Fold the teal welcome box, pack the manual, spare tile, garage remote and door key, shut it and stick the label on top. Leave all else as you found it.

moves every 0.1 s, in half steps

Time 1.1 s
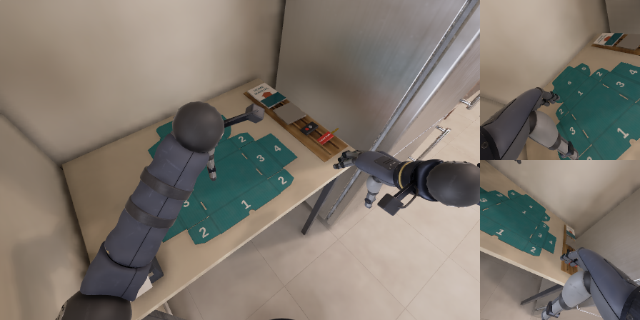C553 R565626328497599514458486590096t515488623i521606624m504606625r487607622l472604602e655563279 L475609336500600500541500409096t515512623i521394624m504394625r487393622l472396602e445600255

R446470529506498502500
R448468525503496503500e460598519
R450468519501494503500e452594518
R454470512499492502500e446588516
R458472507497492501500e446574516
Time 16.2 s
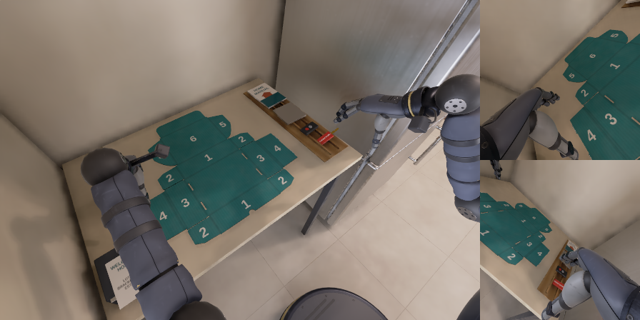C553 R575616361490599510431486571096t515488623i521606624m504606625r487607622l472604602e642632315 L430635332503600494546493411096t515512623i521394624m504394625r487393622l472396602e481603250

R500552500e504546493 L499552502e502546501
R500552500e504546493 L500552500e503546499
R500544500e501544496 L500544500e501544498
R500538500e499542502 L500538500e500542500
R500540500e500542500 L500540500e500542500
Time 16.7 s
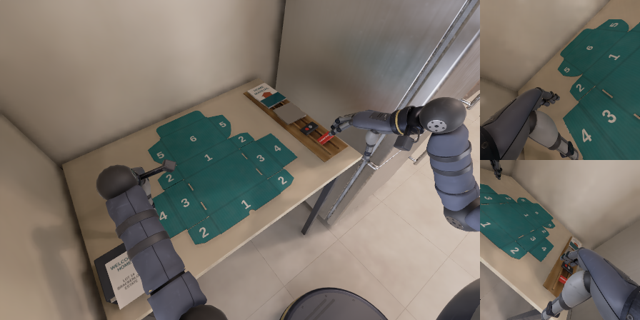C553 R575630362490599510431486571096t515488623i521606624m504606625r487607622l472604602e642644314 L429649333503600494546493411096t515512623i521394624m504394625r487393622l472396602e481614250

R500538500e499540504 L500536500e500540500
R500526500e492534510 L500524500e498534499
hold
hold
R501498498
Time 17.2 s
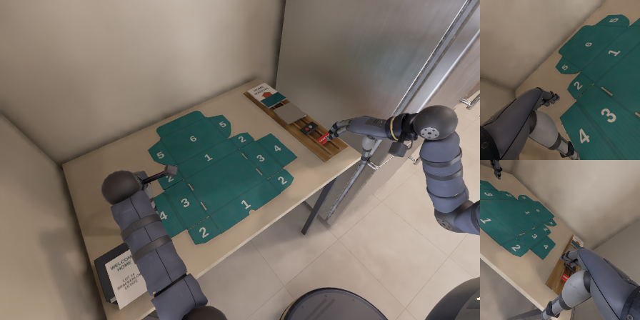C553 R575634362490599510431486571096t515488623i521606624m504606625r487607622l472604602e641650316 L429653333503600494546493411096t515512623i521394624m504394625r487393622l472396602e481621250

hold
hold
R466520527497500497500 L500508500
R433538552494500494500 L500512500
R417546561494500494500 L500516500
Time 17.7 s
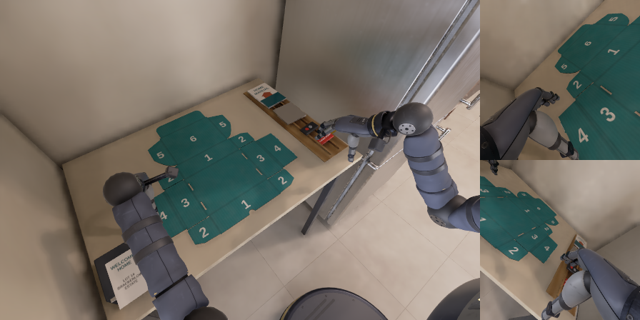C553 R566639368493600507431491571096t515488623i521606624m504606625r487607622l472604602e637649319 L430655333503600494546493411096t515512623i521394624m504394625r487393622l472396602e481621250

R417546561494502494500 L500516500
R417546559494502494500 L500514500
R419544560496500494500 L500512500
R419544562496500494500 L500514500
R417546561494500494500 L500516500
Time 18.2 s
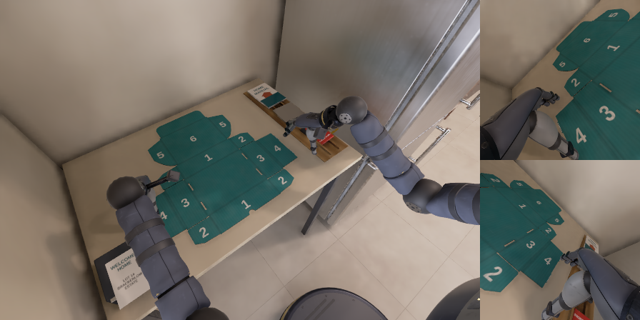C553 R544651385500600500431500572096t515488623i521606624m504606625r487607622l472604602e620643327 L429659333503600494546493411096t515512623i521394624m504394625r487393622l472396602e482622249

R417546561496502494500e441454540 L500516500
R417544559496502494500e450442549 L500514500
R424544557496502494500e454432552 L500514500
R435542550495500496500e452436539 L502516501
R463536530e469464517 L503522499
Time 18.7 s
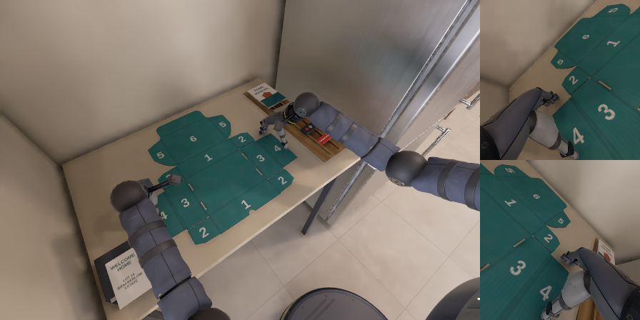C553 R525663399506600494431508572096t515488623i521606624m504606625r487607622l472604602e605628338 L429663333503600494546493411096t515512623i521394624m504394625r487393622l472396602e482623249

R489528507 L504524493
R513516487 L514514483
R528506473 L524504472
R539506464 L535504463
R545504460 L543504459
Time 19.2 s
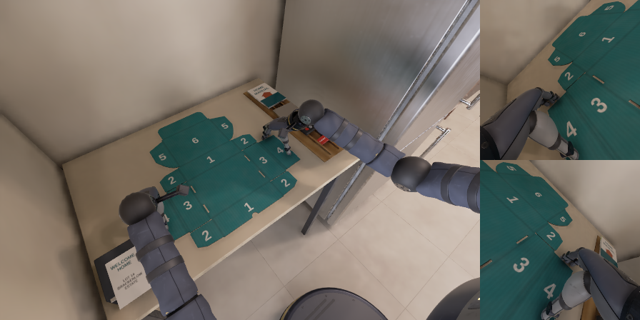C553 R529665395504600495431506572096t515488623i521606624m504608625r487607622l472604602e610632337 L434665328503600494546494411096t515512623i521394624m504392625r487393622l472396602e484630243

R548504457m500498501 L548504457m500502501
R550504455m500497501 L548504455
R552504458 L548504455m500503501
R550504457 L550504457
R550504457m500497501 L550504457m500504500
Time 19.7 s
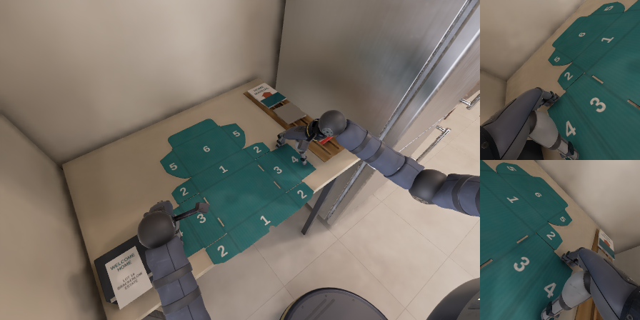C553 R542665383504600496431506572096t515488623i521606624m504607625r487607622l472604602e624640332 L447665316502600495546494411096t515512623i521394624m504392625r487393622l472396602e488639229

R550504457i500499501 L550504457i500501501
R552504458 L550504457
R552504458m500497500 L547504459m501503501
R552504458m500497500 L547502459m501502501
R549504459m500497500 L547504459
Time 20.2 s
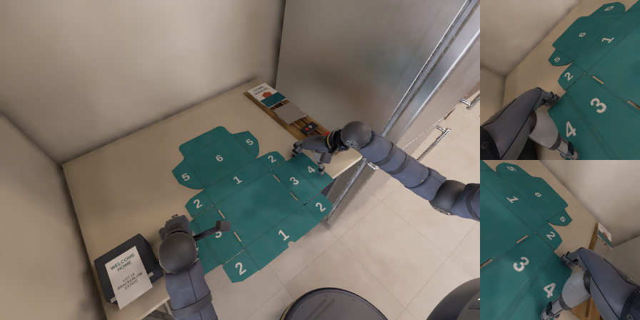C553 R554665372504600496431506572096t515488623i521605625m504606625r487607622l472604602e638644326 L459665305503600495546494411096t515512623i521395624m504395625r487393622l472396602e493645216

R540504462 L540504462
R529498469 L528498467
R517474487 L508474482
R503450503m500499500 L494448498501502498500m499500500
R478460495i500502499m500502500 L488448517511512499500m500498500
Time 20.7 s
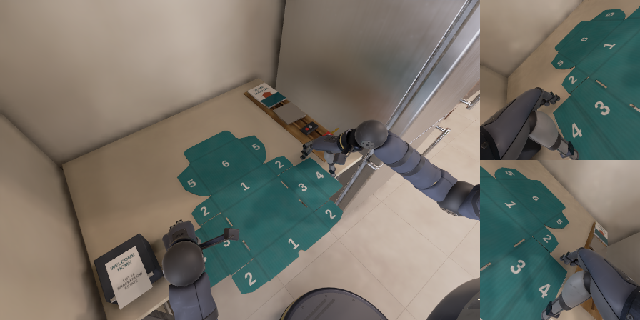C553 R561660367504600495431507572096t515488623i521604625m504604625r487607622l472604602e643644325 L464660299503600495545494411096t515512623i521396625m504396626r487393622l472396602e494645212

R455486477500498500500 L486464529521522501500i500498499
R444500467502496501500m500502500 L485474533525526500500
R442502464502494501500 L486476535528528499500
R444504465501494503500 L486476535528528499500
R445504467501496503500 L486476535528528499500
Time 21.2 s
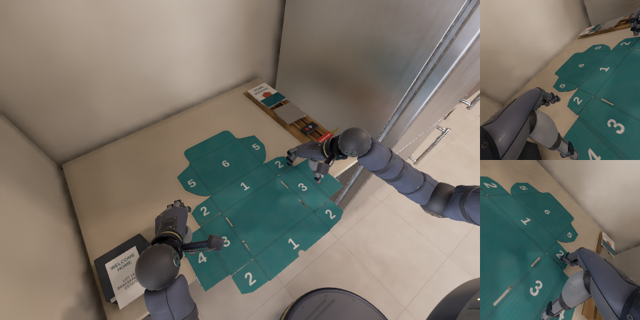C553 R545659358504600496428505570096t515488623i521602625m504606625r487607622l472604602e631645325 L461651310506598518521517404096t515512623i521398625m504394626r487393622l472396602e491643213

R445504467501496503500 L486478535528528499500
R444504465502494501500 L486478535528528499500
R444502467502494501500 L486478535530526499500
R444502467501496503500 L486478535530526499500e497496535
R444502465501496503500e463496498 L486478537528528499500
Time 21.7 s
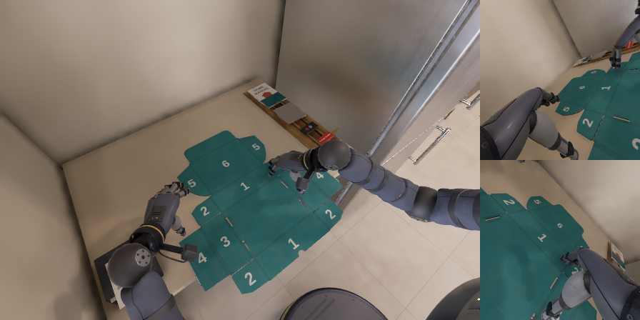C553 R530660349503600498425503567096t515488623i521602625m504606625r487607622l472604602e619646322 L457645320515590541496542409096t515512623i521398625m504394626r487393622l472396602e489642219

R445502467501496503500e469484517 L486478537527528500500
R445502467501496503500e472474529 L486478537527528500500
R449504469501496503500e470478520 L489480534525526500500
R468502481 L493486521517516499500
R490500492
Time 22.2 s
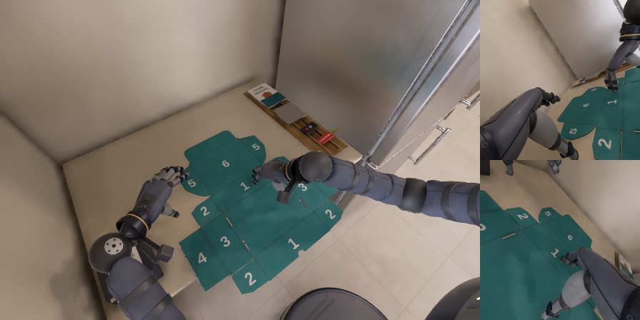C553 R518660343502600499423502564096t515488623i521602625m504606625r487607622l472604602e611642326 L455640329526580554479559422096t515512623i521398625m504394626r487393622l472396602e486637230

L500498500
hold
hold
hold
L498502499
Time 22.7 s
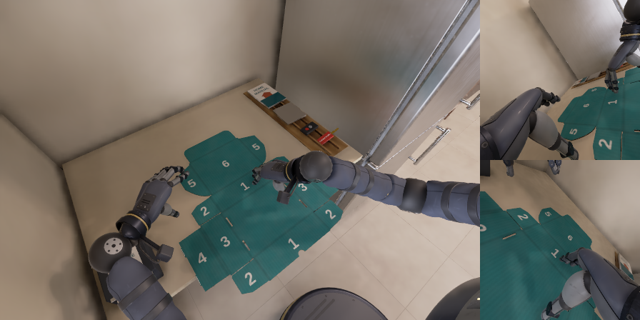C553 R518660343501600499423502564096t515488623i521602625m504606625r487607622l472604602e611642326 L455640329525580554479559422096t515512623i521398625m504394626r487393622l472396602e486637230

hold
hold
L500502500
hold
hold
B495500500
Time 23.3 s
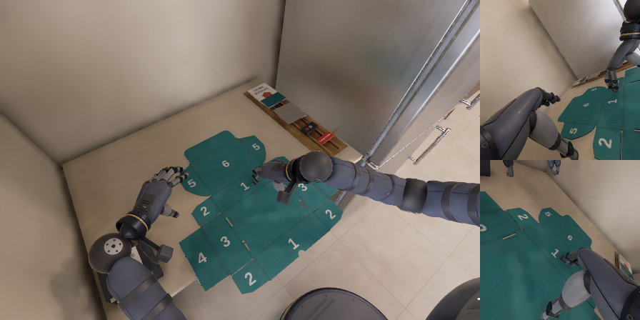C553 R518660343501600499423502564096t515488623i521602625m504606625r487607622l472604602e611642326 L454640329525580554479559422096t515512623i521398625m504394626r487393622l472396602e486637230

B483500500
L503496497 B469500500
B461500500
B463500500
B475500500
